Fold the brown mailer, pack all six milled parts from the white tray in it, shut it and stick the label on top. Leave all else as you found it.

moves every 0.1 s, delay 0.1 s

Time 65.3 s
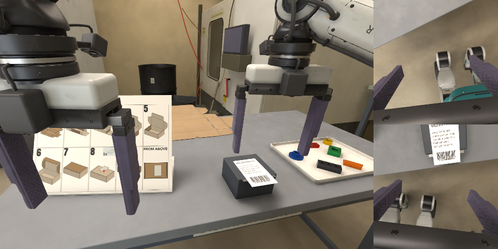C524 R544554330500600500600500493128e591519281 L464553294500600500600500493128e398519285 E504524

hold
R500498500 L500498500
R500493500e500493500 L500493500e500493500
R500487500e500486500 L500487500e500486500
R500481500e500481500 L500481500e500481500
R500477500e499478500 L500477500e501479500
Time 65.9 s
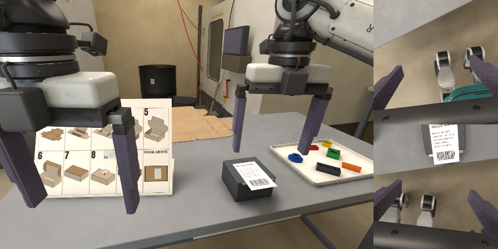C524 R544553330500600500600500493128e591520281 L464552294500600500600500493128e398520285 E504524

R500475500e498477500 L500475500e501477500
R500477500e499479500 L500477500e501478500
R500480500e500480500 L500480500e500480500
R500481500e500480500 L500480500e500480500
R500480500e500480500 L500480500e500480500
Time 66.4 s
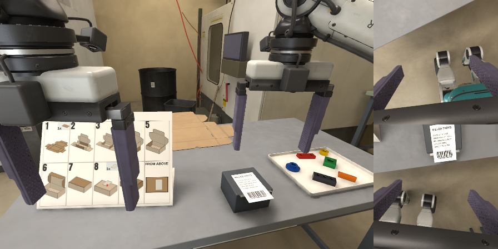C524 R544552330500600500600500493128e590519281 L464551294500600500600500493128e399520284 E504524

R500479500e500480500 L500479500e500480500
R500480500e500480500 L500480500e500480500
R500481500e500480500 L500481500e500480500
R500482500e501481500 L500482500e500481500
R500480500e500480500 L500481500e500480500
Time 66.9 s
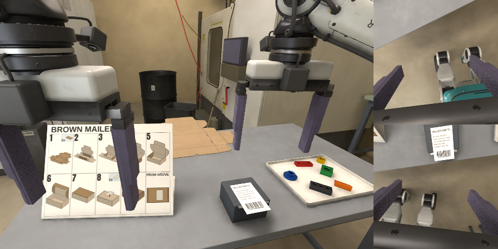C524 R544552330500600500600500493128e590519281 L464551294500600500600500493128e399520284 E504524

R500480500e500480500 L500480500e500480500
R500481500e500481500 L500481500e500480500
R500485500e502483500 L500484500e499483500
R500490500e503487500 L500490500e498487500
hold
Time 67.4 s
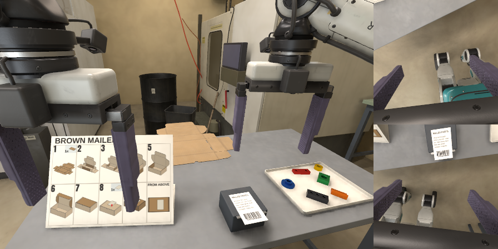C524 R544553330500600500600500493128e591519281 L464552294500600500600500493128e398520284 E504524

hold
hold
hold
hold
hold
L501500499
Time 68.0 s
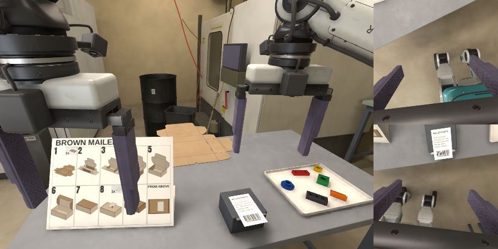C524 R544553330500600500600500493128e591519281 L464553294500600500600500493128e398519285 E504524

L503502497499499498500
L505504495497499496500
L506506493496498494500
L509507491495497493500e491505496
L512508488494496491500e490504494
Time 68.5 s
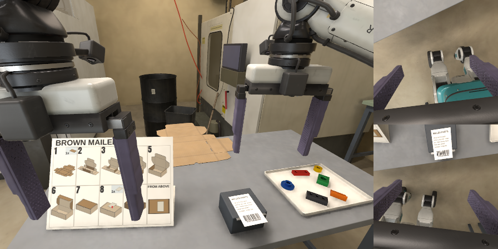C524 R544553330500600500600500493128e591519281 L467555292507600496600493495128e397521284 E504524

L514508485493496490500e488508494
L515507483491494488500e488511494
L518506481489493487500e485512492
L520504478487492485500e484512490
L522501476485490484500e482514488
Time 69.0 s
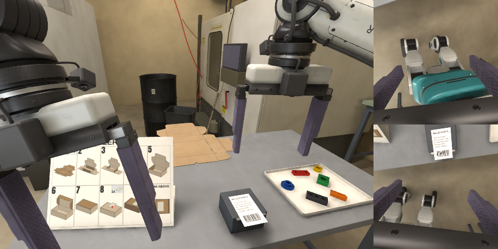C524 R544554330500600500600500493128e591519281 L475559282529594481596473509128e390526281 E504524

L523497475484488483500e482515486
L524493475481487483500e481517485
L525487475479486482500e482515483
L525481477476485481500e481515480
R500500500 L524474480473483480500e481515477
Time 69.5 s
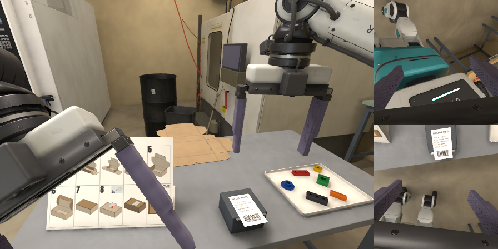C524 R544554330500600500600500493128e591519281 L488555269562570464577454544128e380533273 E504524

L522466485470482479500e481514474
L519458492467482479500e483514475
L515454501465484479500e486513478
L510454511467486480500e489508481
L506455522468487482500e492505486
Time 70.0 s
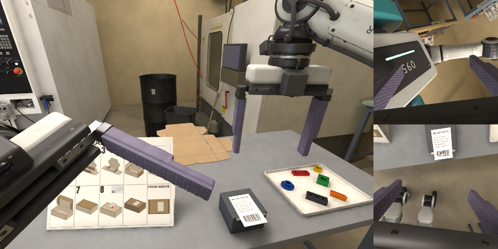C524 R544554330500600500600500493128e591519281 L499534265591517463540472587128e371541261 E504524

L504456533468487484500e496503493
L502459546466486486500e500502499
L502463559461485489500e502499504
L502470572455485491500e504496509
L502480585448484492500e508491514
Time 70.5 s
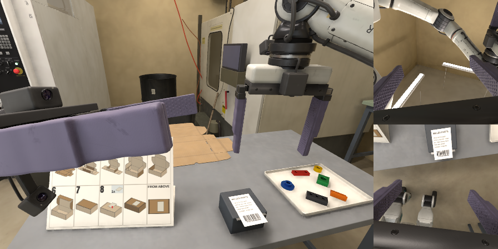C524 R544554330500600500600500493128e591519281 L501512289597477493514529595128e370542258 E504524

L501494593440483493500e510491517
L499509591436483493500e512489518
L497523583436483493500e513487518
L496533571437483493500e515487519
L493538558439482492500e515485517
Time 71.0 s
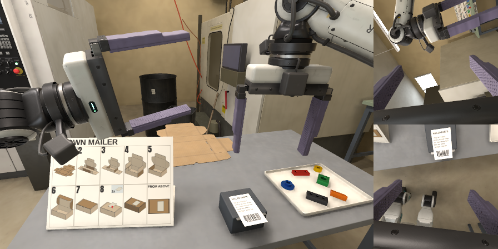C524 R544553330500600500600500493128e591519281 L501516335588490546504599515128e375535267 E504524

L490543545442480492500e515484515
L488545533446478492500e516482513
L487546521450477493500e517481512
L485544510454476495500e516481510
L483540502458475497500e516479508
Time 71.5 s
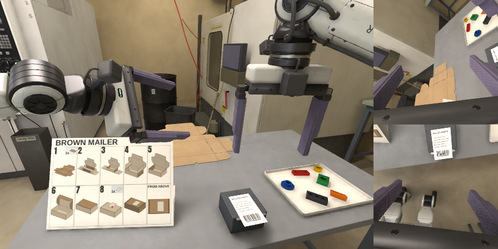C524 R544553330500600500600500493128e591519281 L495540354568539563530563428128e384526274 E504524

L481535496462474498500e516479506
L479531491466473499500e515481505
L478526488470473500500e515482504
L478521486474474501500e515482503
L478516485477475502500e514483502
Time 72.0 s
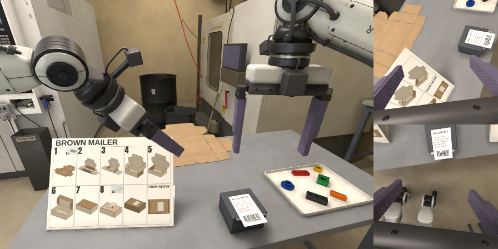C524 R544554330500600500600500493128e591519281 L484558350540576552570511429128e391516278 E504524

L479512484480475503500e513484501
L480509484483477503500e512486500
L481506485486479503500e510488500
L482503487488481504500e510489500
L485502487490483504500e509490499
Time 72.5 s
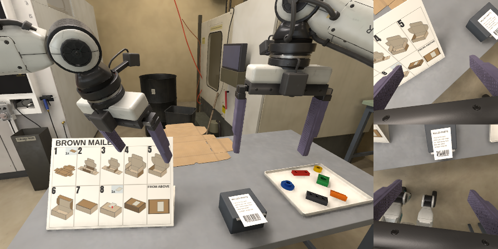C524 R544554330500600500600500493128e591519281 L473563342517592536593497465128e397509278 E504524

L487501488492485503500e508491499
L489500490494487503500
L490499493496490503500
L493499494496492502500
L496499496497495501500
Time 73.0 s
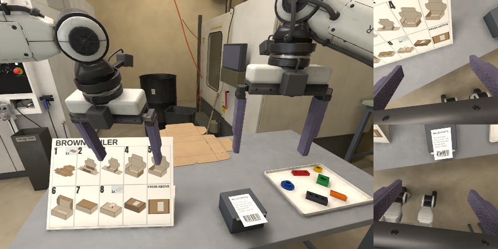C524 R544554330500600500600500493128e591519281 L466563336504596527599499489128e401504277 E504524

L498500498499498501500
hold
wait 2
R499500500
R497501499500501501500
R494502498499501503500
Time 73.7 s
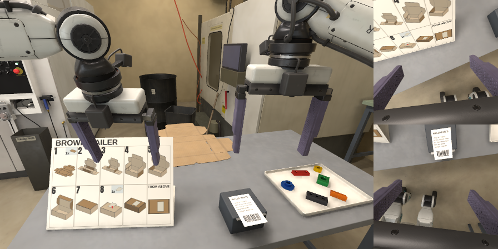C524 R544554330500600500600500493128e591519281 L465563335502597526600500492128e401504277 E504524

R491503498498502506500
R488503497498503508500e504501499
R484503495497503509500e505500497
R480502493496504511500e505502498
R476501492495506513500e507505498
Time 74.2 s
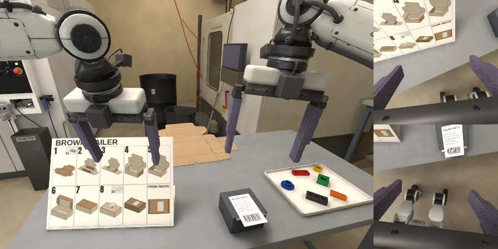C524 R538555328489599497599511488128e592520281 L466563335502597526600500492128e401504277 E504524

R473500491493507515500e507504498
R471498489491508517500e509506497
R469494488490510518500e510505496
R467489486488511520500e511506496
R465484486485513521500e511507496
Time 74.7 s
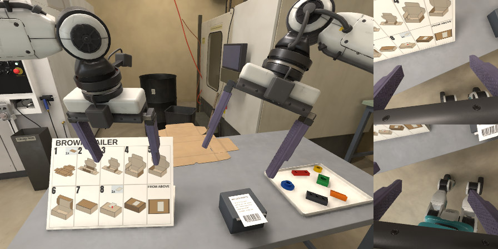C524 R523554323460591488589535471128e596522280 L466563335502597526600500492128e401503277 E504524

R466479486482514522500e510508497
R467473488479515523500e511509496
R469468489476515523500e512509495
R472463492472516524500e512511496
R476459496469516524500e513511494
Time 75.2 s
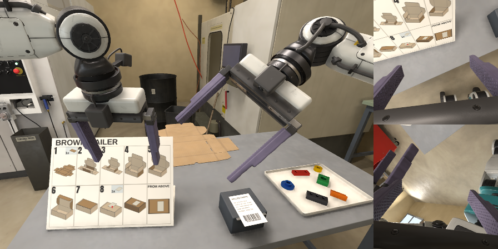C524 R505541316423560477558549435128e602526277 L466563335502597526600500492128e401503277 E504524

R481458503466516524500e513513494
R486457508462516523500e513512493
R492461514458515522500e513514493
R498467522455514522500e513517493
R503477529452514521500e513516492
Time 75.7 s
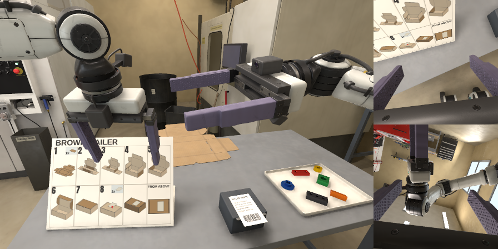C524 R496519318402506483518507402128e609532274 L466563335502597526600500492128e401504277 E504524

R507488534450513519500e513516491
R511498537449512517500e512515491
R514507536449510516500e512512490
R516514532449509516500e512506488
R516515526451507514500e512502487
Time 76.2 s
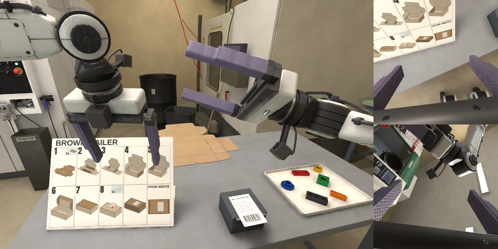C524 R500515337406472520508426433128e615540269 L466563335502597526600500492128e401504277 E504524

R516512520454505513500e511498487
R516506514456505513500e510489486
R514503511456505512500e509485486
R511502511453506511500e505478488
R510511514451508510500e500474492
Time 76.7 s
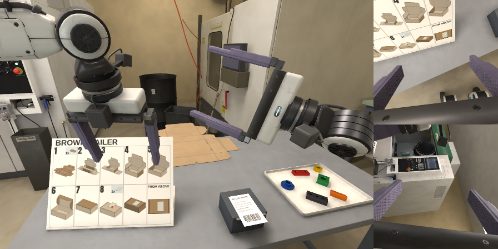C524 R509520347417482552528405512128e621536262 L466563335502597526600500492128e401504277 E504524

R509525516452511507500e496476497
R510536514454513504500e493479501
R514541511457516502500e491481503
R517542506460518501500e490482504
R520541501462520500500e490483504
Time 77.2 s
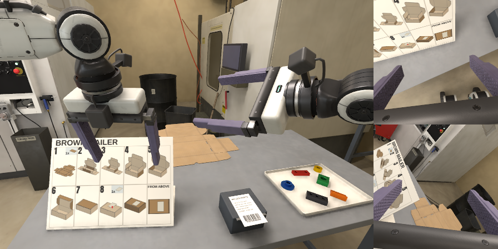C524 R514534354430526567550450571128e619524261 L466563335502597526600500492128e401503277 E504524

R523538496465521500500e490485504
R524535491468522499500e490485503
R525530487471523498500
R526525484474523497500
R526521482477522497500
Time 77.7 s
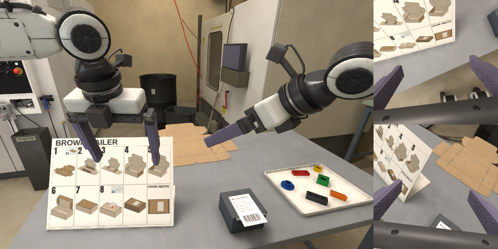C524 R527554350456567560578496562128e614516262 L466563335502597526600500492128e401503277 E504524

R525517481479521497500
R524512480482521496500
R522509480484520495500
R520506480486518495500
R519503482488516495500
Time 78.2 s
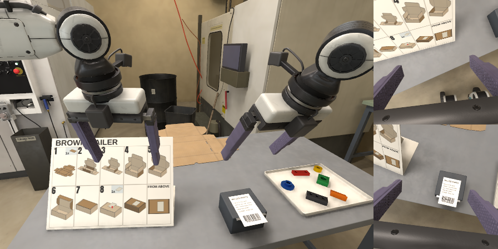C524 R540562340482589543596507525128e609510263 L466563335502597526600500492128e401504277 E504524

R516502483490514496500
R514501485492512496500
R511500488494510496500
R509500491495508497500
R507499493496506498500
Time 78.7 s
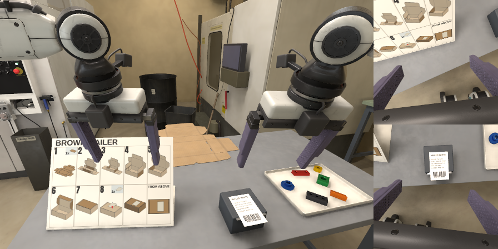C524 R548563331498596529600502499128e606505262 L466563335502597526600500492128e401504277 E504524

R504499495498504499500
hold
hold
hold
B500500497
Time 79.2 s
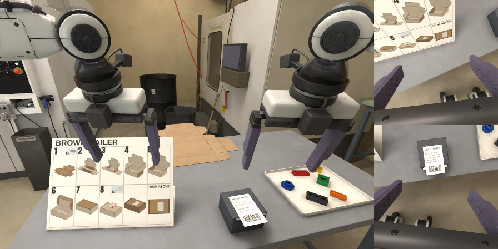C524 R550563329502597526600500492128e605505262 L466563335502597526600500492128e401504277 E504524

B500500490
B500500480
R501500500 L501500500 B500500469
B500500459
R502500499 B500500451
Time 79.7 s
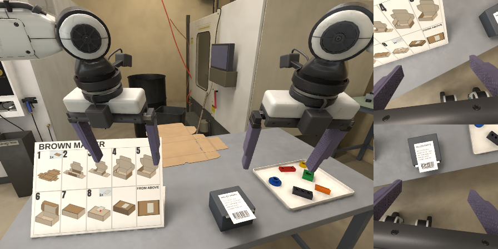C524 R550563329502597526600500493128e605505264 L466563335502597526600500492128e400504275 E504524

L501500500 B500500443
B500500436
B500500430
L501499500 B500500426
B500500423
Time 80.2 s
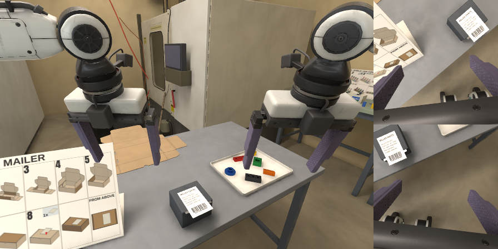C524 R551563329502597526600500493128e604505265 L466563336502597526600500492128e400503274 E504524

B500500421
L500500500 B500500420
B500500421
B500500423
B500500427
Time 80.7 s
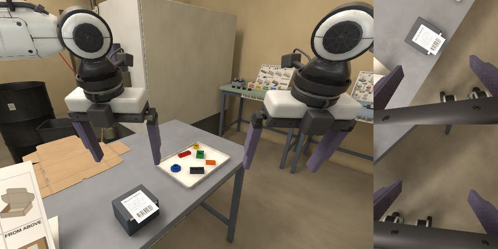C524 R551563329501597526600501493128e604505265 L466563336502597526600500492128e400503274 E504524

B500500432
B500500438
B500500445
L499500500 B500500454
B500500463
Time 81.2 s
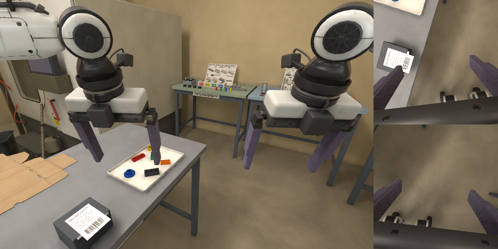C524 R551563329501596526600501493128e605505264 L466563336502597526600500492128e401503276 E504524

R499500500 B500500472
L499500500 B500500482
R499500501 B500500492
L499500500 B503500499
B509500501
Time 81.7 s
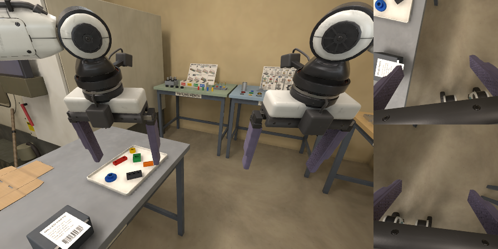C524 R550563329501596526600500493128e606505262 L466563336502597526600500492128e402503277 E504524

B517500500
L500501501 B524500500
R500501501 B531500500
B537500500
B543500500
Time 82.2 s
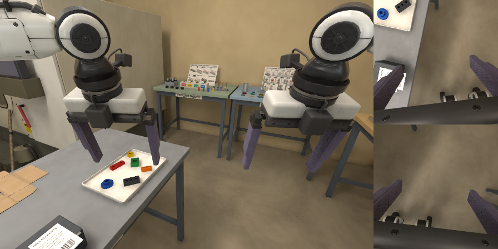C524 R550563329502596526600500493128e605505260 L466563336502597526600500492128e401504275 E504524

B549500500
B554500500
B559500500
B562500500
B565500500
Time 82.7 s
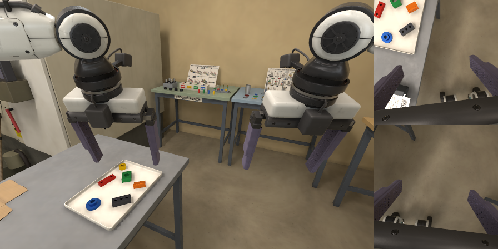C524 R550563329502596526600500493128e605505259 L465563335502597526600500492128e401504274 E504524

B568500500
B571500500
B572500500
B572500500
B572500501
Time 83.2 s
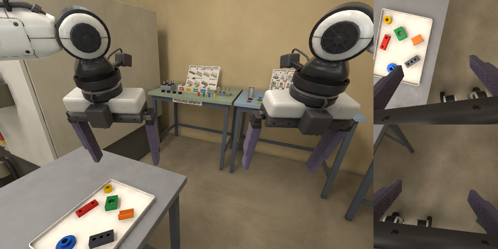C524 R550563329502597526600500493128e605505258 L465563335502597526600500492128e401503273 E504524

B571500501
B569500500
B566500500
B563500500
B560500500
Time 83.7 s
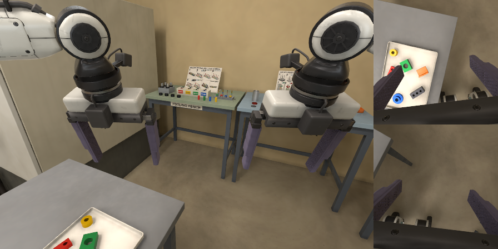C524 R550563329502597526600500493128e605505259 L465563335502597526600500492128e401503273 E504524

B556500500
B551500500
B545500500
B539500500
B533500500
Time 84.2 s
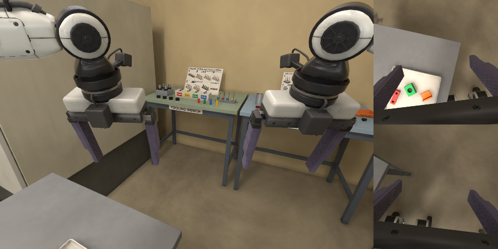C524 R550563329502597526600500493128e605505260 L465563335502597526600500492128e401503275 E504524

B526500500
B519500500
B512500500
B506500501
B501500504
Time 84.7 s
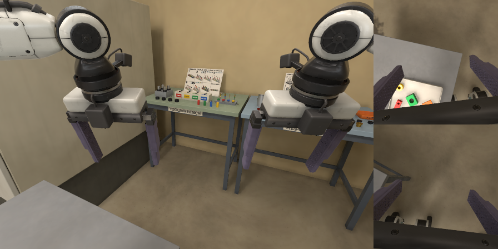C524 R550563329502597526600500493128e605505262 L465563335502597526600500492128e401503276 E504524

B500500511
B500500519
B500500527
R499501501 B500500535
R499500500 L499500500 B500500543
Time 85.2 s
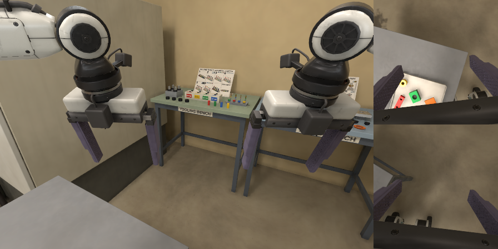C524 R550563329502597526600500493128e606505261 L465563335502597526600500492128e402503278 E504524

B500500551
R499500500 L499500500500499500500 B500500557
L499500499 B501500563
R499500500 B501500568
B500500572
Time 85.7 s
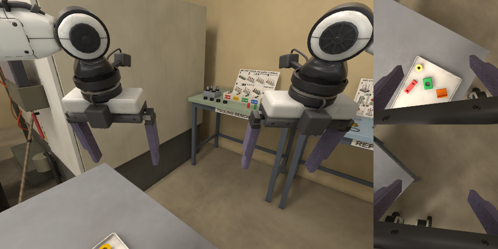C524 R550563329502597526600500493128e607505260 L465563335502597526600500493128e403504279 E504524

B499500576
B500500579
B500500581
R500500501 B500500582
L499500500 B500500582
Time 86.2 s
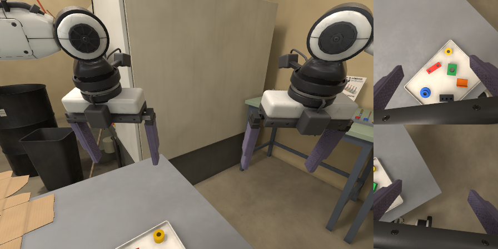C524 R550563329502597526600500493128e607504259 L465563335502597526600500493128e403504280 E504524

B500500582
B500500581
B500500578
B500500575
B500500572
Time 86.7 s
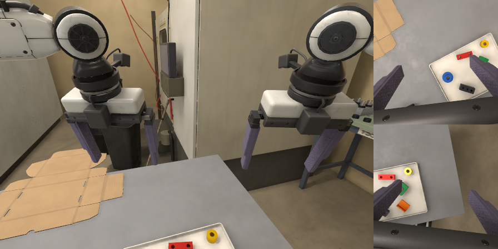C524 R550563329502597526600500493128e607505260 L465563335502597526600500493128e403504279 E504524

L501500500 B500500567
B500500561
B500500555
B500500549
B500500542
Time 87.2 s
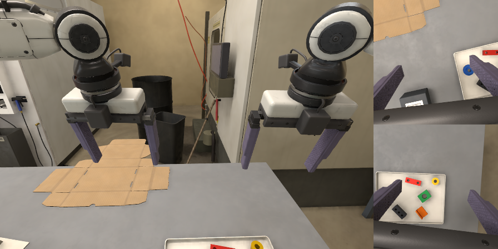C524 R550563329502597526600500493128e606505261 L465563335502597526600500493128e402504279 E504524

R501500499 B500500534
R501500499500500500500 L501500500 B500500526
R501500500 B500500517
R501500500 L502500500 B500500509
hold
